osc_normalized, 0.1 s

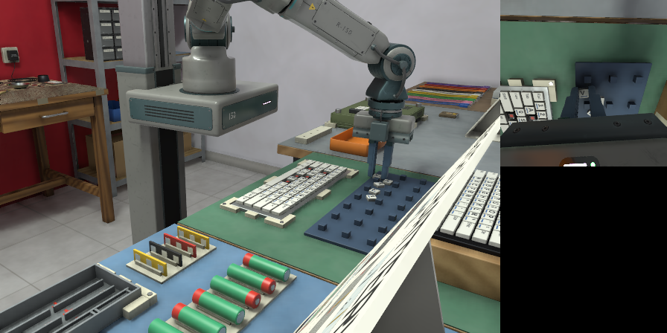R 554 -112 22, 0 1 -100, 100 -1 0, 16. Base. Camera 712 -972 324, -45 83 -33, 88 48 1

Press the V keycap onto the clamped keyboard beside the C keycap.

[-0.003, -0.002, 0.043, 0.000, 0.002, -0.008, 0.75, 0.000, 0.000, 0.000]
